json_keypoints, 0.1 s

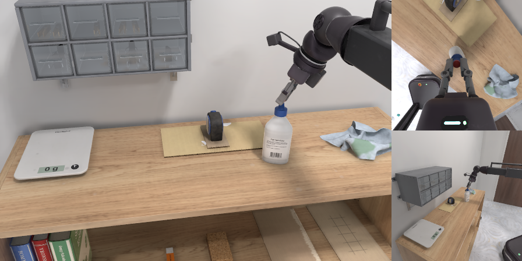R 687 -518 977, 43 0 -90, 1 -100 0, 12. Camera 388 218 1354, 51 -69 -52, -80 -60 -1
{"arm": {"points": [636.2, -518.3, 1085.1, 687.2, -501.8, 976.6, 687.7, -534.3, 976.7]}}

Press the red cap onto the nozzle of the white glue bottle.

{"arm": {"points": [637.7, -518.8, 1084.1, 688.1, -508.4, 975.2, 688.4, -528.4, 975.3]}}
